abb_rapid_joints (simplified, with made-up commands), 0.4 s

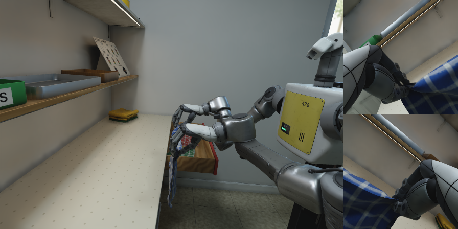R joints 31 21 -35 132 -17 -95 45, 611 -145 1023, 56 -4 -83, 83 -5 56, 0, tips 16 36 134, 25 51 135, 7 53 136, -12 52 131. L joints 61 60 -74 134 0 -82 94, 631 143 1023, 55 -4 -83, -83 5 -56, 0, tips 16 -38 134, 25 -54 136, 6 -54 136, -12 -52 132. Torso joints 683. Base. Camera 681 741 1313, -5 -96 -26, -100 3 7
T_ROB_R: MoveAbsJ [31.0,20.9,-34.7,132.3,-17.3,-95.2,45.3], v10, fine, tool0;
T_ROB_R: g_MoveTo 0.0;
T_ROB_R: Set_thumb [16.2,36.2,134.1];
T_ROB_R: Set_index [24.6,51.2,134.7];
T_ROB_R: Set_middle [7.1,53.3,136.5];
T_ROB_R: Set_ring [-11.6,51.8,131.3];
T_ROB_L: MoveAbsJ [60.7,59.7,-74.4,134.3,0.5,-81.6,93.7], v10, fine, tool0;
T_ROB_L: g_MoveTo 0.0;
T_ROB_L: Set_thumb [16.5,-38.2,134.4];
T_ROB_L: Set_index [25.3,-54.4,135.7];
T_ROB_L: Set_middle [6.1,-54.3,136.2];
T_ROB_L: Set_ring [-11.7,-51.6,131.5];
Set_torso [683.3];
Set_base [0.0,0.0,0.0];

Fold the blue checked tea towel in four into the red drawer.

T_ROB_R: MoveAbsJ [30.7,20.9,-34.8,132.2,-17.5,-94.8,45.5], v10, fine, tool0;
T_ROB_R: Set_thumb [17.2,48.4,130.4];
T_ROB_R: Set_index [22.5,44.7,131.8];
T_ROB_R: Set_middle [5.8,47.0,133.9];
T_ROB_R: Set_ring [-11.6,51.7,131.2];
T_ROB_L: MoveAbsJ [60.4,59.6,-74.5,134.2,0.1,-81.5,93.8], v10, fine, tool0;
T_ROB_L: Set_thumb [17.5,-50.4,130.4];
T_ROB_L: Set_index [23.3,-46.6,132.6];
T_ROB_L: Set_middle [5.8,-49.3,133.8];
T_ROB_L: Set_ring [-11.6,-51.8,131.2];
